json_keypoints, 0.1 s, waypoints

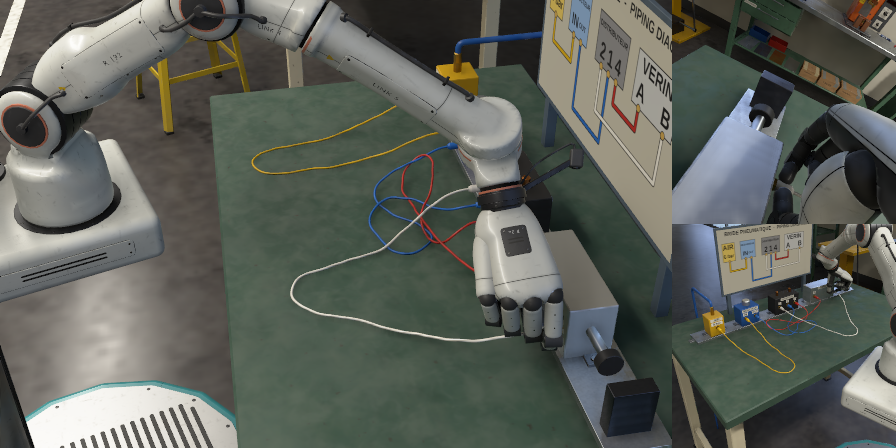R 592 -563 890, 15 -6 -99, -37 -93 0, 0, tips 24 52 154, 27 79 156, 9 64 89, -15 61 79, -31 60 72. Base. Camera -40 -1322 1778, 32 75 -58, 91 -42 -4
{"arm": {"points": [574.7, -556.4, 1008.9, 596.2, -553.9, 890.4, 588.7, -572.4, 890.3], "thumb": [24.3, 52.2, 153.8], "index": [26.8, 78.8, 156.3], "middle": [9.2, 64.2, 88.9], "ring": [-14.7, 60.9, 79.3], "little": [-31.3, 59.7, 72.3]}, "base": [0.0, 0.0, 0.000]}

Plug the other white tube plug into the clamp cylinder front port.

{"arm": {"points": [576.3, -556.7, 1009.4, 598.1, -553.7, 890.9, 590.5, -573.2, 890.9], "thumb": [27.3, 66.2, 147.8], "index": [28.8, 66.8, 150.3], "middle": [9.2, 63.8, 89.1], "ring": [-15.0, 61.3, 78.7], "little": [-29.8, 58.2, 73.5]}, "base": [-0.1, -0.5, 0.000]}
